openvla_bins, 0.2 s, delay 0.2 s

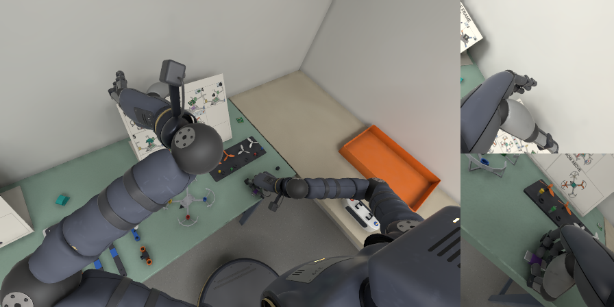R 107 159 942, -18 52 84, -72 -65 25, 4, tips 18 33 106, 19 59 108, 6 44 67, -10 40 60, -21 40 54. L -158 -151 443, -4 -71 70, 100 -4 1, 96, tips 15 12 123, 21 -106 124, 4 -106 125, -13 -107 122, -28 -104 102. Base. Camera 845, 16 -54 -83

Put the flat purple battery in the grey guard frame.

116 119 110 132 125 129 0 128 128 128 128 128 128 128 128 127 128 128 128 128 128 128 128 128 128 128 128 128 255 128 128 128 128 128 128 128 128 128 128 128 128 128 128 128 128 128 128
